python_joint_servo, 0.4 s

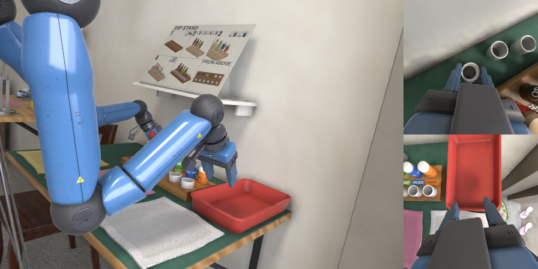R joints 14 2 133 14 -102 -17, 500 -268 135, 56 10 -82, 17 -98 0, 59. L joints 11 37 61 28 -74 -51, 741 243 39, 47 -36 -81, -62 -78 -1, 42. Torso joints 637. Base. Camera -108 -700 384, 74 64 -19, 67 -73 15
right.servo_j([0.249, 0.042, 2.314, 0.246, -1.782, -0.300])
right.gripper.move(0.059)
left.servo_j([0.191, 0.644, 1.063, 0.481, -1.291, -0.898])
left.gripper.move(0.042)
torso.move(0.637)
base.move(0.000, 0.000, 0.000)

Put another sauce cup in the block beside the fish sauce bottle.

right.servo_j([0.249, 0.041, 2.315, 0.246, -1.782, -0.300])
left.servo_j([0.202, 0.634, 1.108, 0.482, -1.327, -0.891])
left.gripper.move(0.034)
